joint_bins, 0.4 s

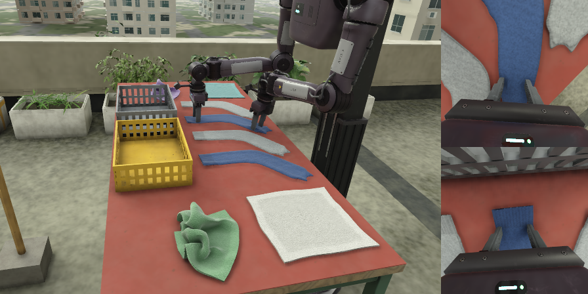R joints -3 1 13 88 -18 -85 5, 428 -292 814, 0 0 -100, 0 -100 0, 54. L joints 7 4 -79 87 -16 -75 38, 188 -157 816, 10 -15 -98, -85 -53 0, 44. Torso joints 870. Base. Camera 721 1056 1391, -26 -85 -47, -96 27 5

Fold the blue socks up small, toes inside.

128 128 128 128 128 129 128 108 128 128 129 128 127 129 127 111 128 128 128 128
